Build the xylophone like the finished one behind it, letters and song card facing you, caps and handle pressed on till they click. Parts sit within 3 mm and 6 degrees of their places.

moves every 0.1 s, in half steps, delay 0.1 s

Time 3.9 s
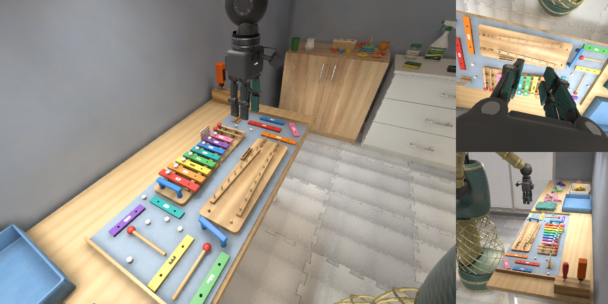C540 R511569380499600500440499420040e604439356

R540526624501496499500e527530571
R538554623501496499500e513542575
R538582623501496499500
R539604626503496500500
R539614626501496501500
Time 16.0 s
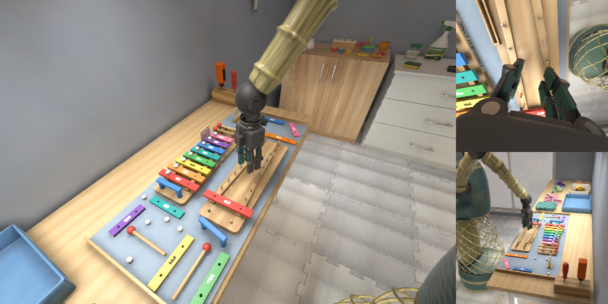C540 R515623383500600499560500420040e591472394

R556498593501408501500e613552581
R554500589501410501500e609552568
R554500586501414499500e601552556
R551500583501416499500
R550500582500416500500
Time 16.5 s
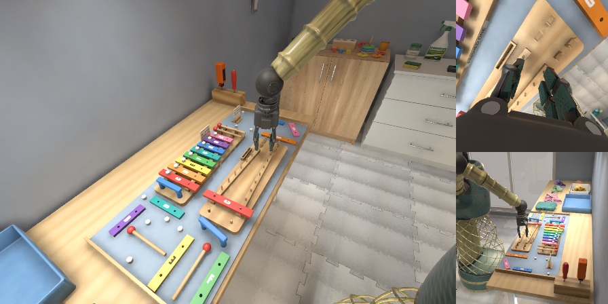C540 R531623408500600499600500492040e622487415

R551500583500418500500
R551500583501418501500e584548527
R550510582501418501500e576552524
R548528577501420499500e562556522
R538538562501438499500
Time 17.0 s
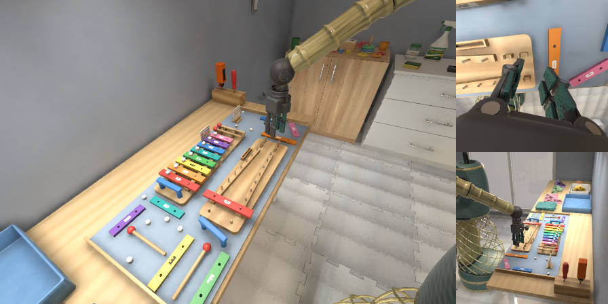C540 R545624431499600499576501565040e646500424

R523536537500462500500
R509522514501482501500
R501506501503494500500
R499500499
hold
